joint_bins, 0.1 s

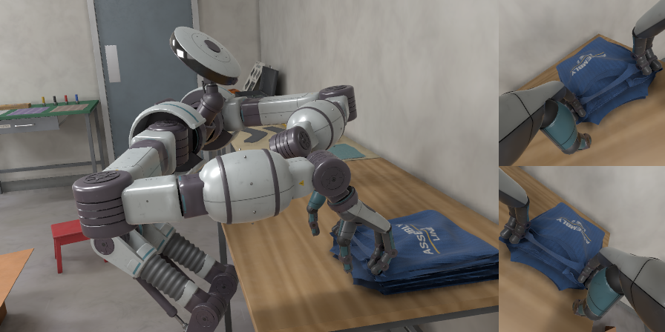R joints 123 85 -83 110 92 -63 -1, 663 -475 74, -10 -4 -99, 90 43 -11, 39, tips 21 28 153, 30 89 154, 7 86 154. L joints 133 -6 -92 101 -107 105 -50, 569 -288 72, -11 -6 -99, -89 -43 12, 40, tips 21 -28 153, 30 -89 154, 6 -89 155. Torso joints 274. Base. Camera 679 -1487 608, -24 93 -28, 97 24 -5

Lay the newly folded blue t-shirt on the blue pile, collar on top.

128 129 128 129 128 128 128 84 128 128 128 128 128 128 127 129 128 128 127 128 128 128 129 129 87 128 128 128 128 128 128 128 128 128 128 128 128 128
